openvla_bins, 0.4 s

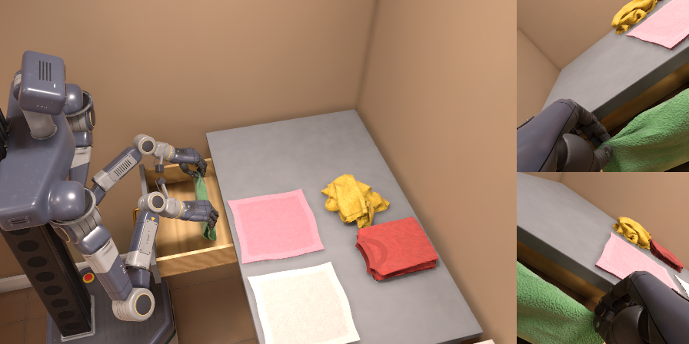R -173 161 1744, 23 54 81, 95 -32 -5, 0, tips 17 46 121, 20 62 126, 4 58 125, -13 53 122, -28 55 109. L -222 12 1885, 26 65 71, -94 35 2, 2, tips 16 -45 121, 19 -62 126, 4 -61 126, -13 -54 122, -28 -55 109. Base. Camera 2180, 0 -68 -73

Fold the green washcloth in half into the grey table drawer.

108 146 139 124 115 137 0 128 128 128 128 128 128 128 128 128 128 128 128 128 128 128 109 146 141 125 117 139 0 128 128 128 128 128 128 128 128 128 128 128 128 128 128 128 128 128 128
